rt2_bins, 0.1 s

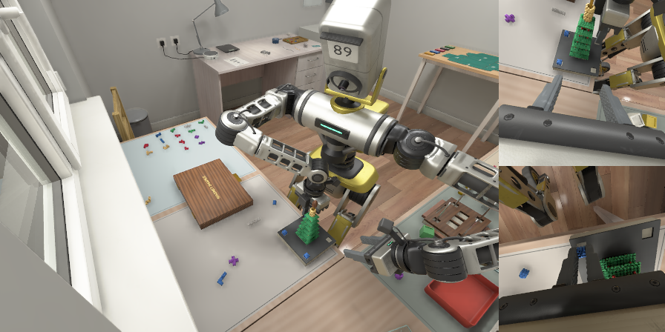R 224 40 47, 0 0 -100, 20 98 0, 13. L 306 233 157, -14 -69 -71, -98 20 0, 60. Base. Camera 763 273 759, -54 -52 -66, -69 72 0

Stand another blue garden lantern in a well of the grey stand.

0 128 128 126 128 128 128 236 128 128 128 128 128 128 116 128 128 128
